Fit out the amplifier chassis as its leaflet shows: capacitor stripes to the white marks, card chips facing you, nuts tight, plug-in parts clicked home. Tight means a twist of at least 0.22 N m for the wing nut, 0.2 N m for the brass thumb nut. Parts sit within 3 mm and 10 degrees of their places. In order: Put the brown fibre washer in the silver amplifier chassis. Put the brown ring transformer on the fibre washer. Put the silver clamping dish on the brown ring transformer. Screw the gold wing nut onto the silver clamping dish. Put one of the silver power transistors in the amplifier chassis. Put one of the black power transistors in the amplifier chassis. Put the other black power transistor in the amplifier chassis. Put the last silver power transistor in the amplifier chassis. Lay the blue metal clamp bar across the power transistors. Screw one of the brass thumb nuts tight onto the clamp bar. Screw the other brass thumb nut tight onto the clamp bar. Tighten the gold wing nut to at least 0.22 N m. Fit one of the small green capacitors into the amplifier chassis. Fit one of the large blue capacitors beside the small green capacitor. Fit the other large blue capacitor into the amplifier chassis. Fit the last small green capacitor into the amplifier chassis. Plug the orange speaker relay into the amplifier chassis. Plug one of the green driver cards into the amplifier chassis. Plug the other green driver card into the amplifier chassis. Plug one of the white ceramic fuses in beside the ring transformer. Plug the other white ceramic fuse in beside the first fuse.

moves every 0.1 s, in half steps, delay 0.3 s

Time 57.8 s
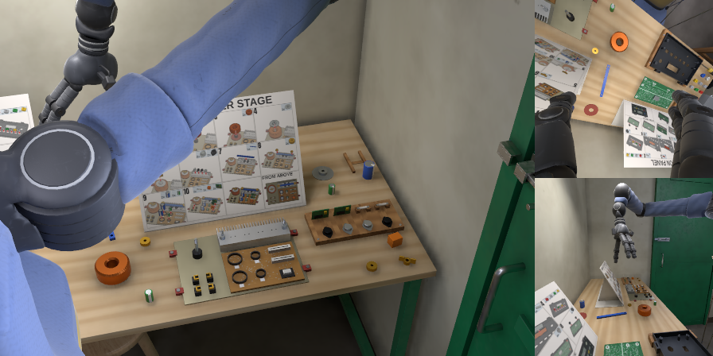C541 R399712540479597490421477443152t500408677i515590678m485590678e519610513

R504486500503500489500e481472506
R504486500503502489500e482472505
R504488500504502491500e483474502
R505486502504500491500e483474502
R504488500504500491500e486480503
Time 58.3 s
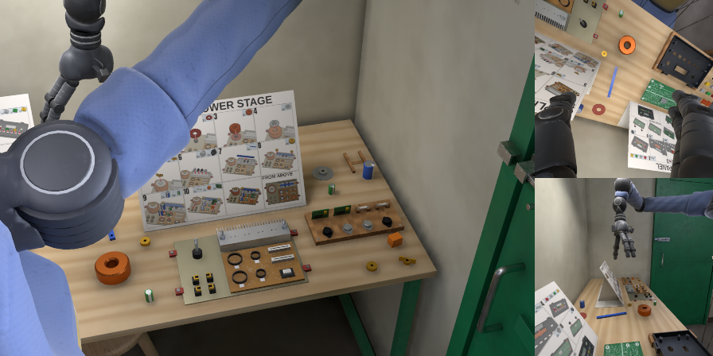C541 R401709541488599494419486443152t500408677i515590678m485590678e513602515

R504486500505502493500e487480501
R504490500503502494500e493484499
R504488500503500494500e491484500
R504490498503500494500e489486501
R502490499e490484499
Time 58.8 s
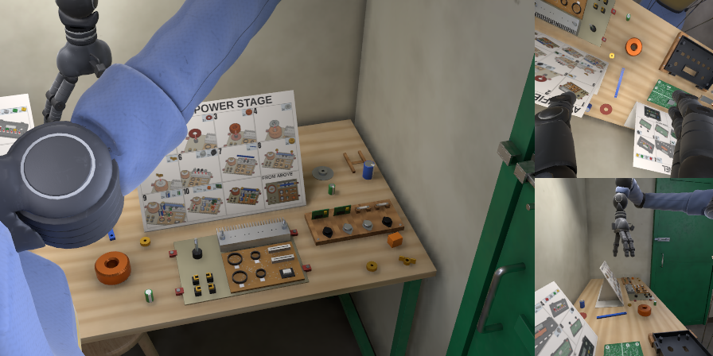C541 R403707542494600497418494443152t500408677i515590678m485590678e509595515

R502492499502502495500e496490500
R502490499e496494500
R502494499503500496500
R502494499
R501494497501500497500
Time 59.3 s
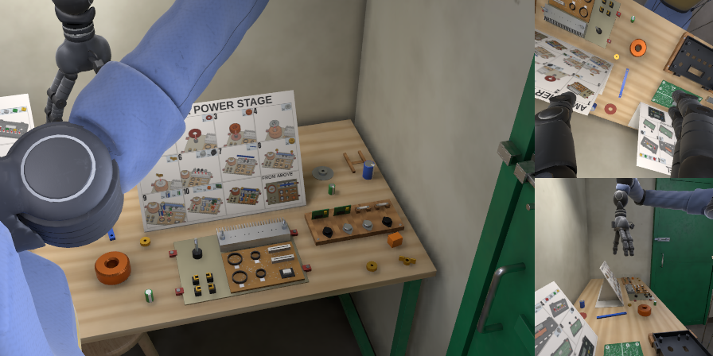C541 R404705542499600499417498444152t500408677i515590678m485590678e506591515

hold
hold
hold
hold
hold
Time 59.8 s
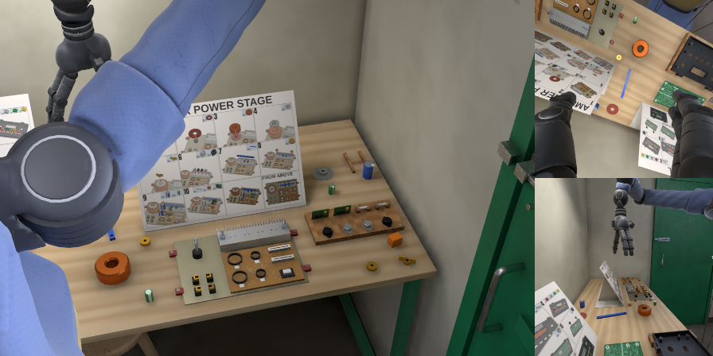C541 R405704543500600500417500444152t500408677i515590678m485590678e505590515

R497496495
R496496493
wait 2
R498496496
Rt500501500i500499500m500499500
R496500505t500510500i500490500m500490500
R492508514500498500500t500512500i500488500m500488500
R485524531500494500500t500511499i500489499m500489499
R480540550500490500500t500508499i500490499m500490499e472518524
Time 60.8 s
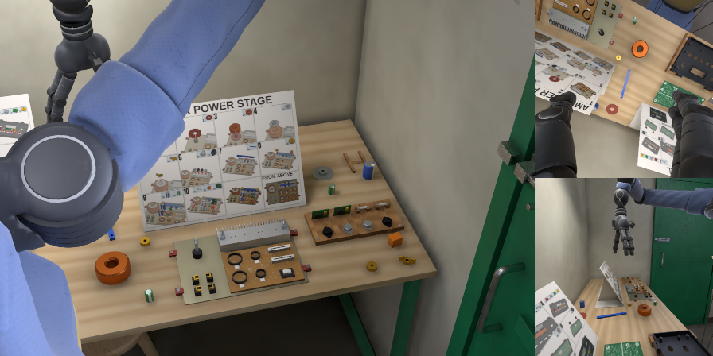C541 R404704542500600500417500444152t500409677i515589678m485589678e505590515

R474552569502486499500t500507500i500489500m500489500e458522532
R467562585502484499500t500506500i500488500m500488500e449532540
R464568593503484501500t500506500i500488500m500488500e441538542
R464574597503484501500t500507500i500488500m500488500e436540542
R465576594503482501500t500508500i500488500m500488500e434544541
